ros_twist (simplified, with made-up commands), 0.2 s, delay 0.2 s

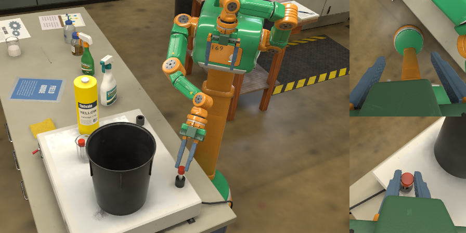R 590 -60 962, 70 -10 -71, -14 -99 1, 21. L 279 -9 1186, 0 0 -100, 0 -100 0, 80. Camera 1461 18 1904, -76 -11 -64, -21 97 9

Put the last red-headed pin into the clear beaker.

right_twist: {linear: {x: -0.012, y: -0.021, z: 0.156}, angular: {x: 0.00, y: 0.00, z: -0.02}}
right_gripper: {position: 0.000}
left_twist: {linear: {x: 0.000, y: 0.000, z: 0.000}, angular: {x: 0.00, y: 0.00, z: 0.00}}
left_gripper: {position: 0.080}
